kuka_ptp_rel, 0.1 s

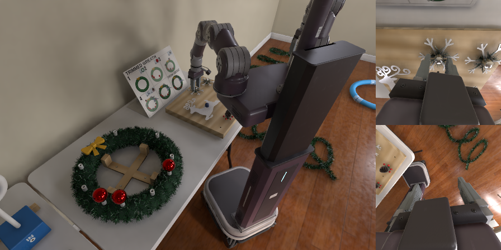R joints 45 9 40 94 0 36 -45, 316 -441 1066, 0 0 -100, 0 -100 0, 94. L joints -10 78 14 53 0 36 33, 548 99 821, -1 1 -100, 39 -92 -1, 40. Torso joints 831. Base. Camera -548 635 1652, 66 -29 -70, -40 -92 0

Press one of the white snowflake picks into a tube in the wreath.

L: PTP_REL {A1 0.01, A2 0.65, A3 -0.15, A4 -0.56, A5 0.00, A6 0.06, A7 -0.02}
